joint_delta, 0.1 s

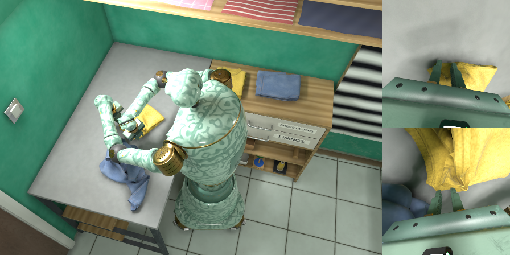R joints 89 -9 -96 81 -141 120 63, 410 76 36, 0 -22 -98, -22 -95 21, 22. L joints 69 9 -52 69 100 -119 -106, 573 39 36, -5 -22 -97, -22 -95 23, 22. Torso joints 260. Base. Camera -306 687 1501, 28 -46 -84, -87 -50 -2

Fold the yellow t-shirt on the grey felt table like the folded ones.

R468530541544472438542500 L524498458496492453543500 B500500500
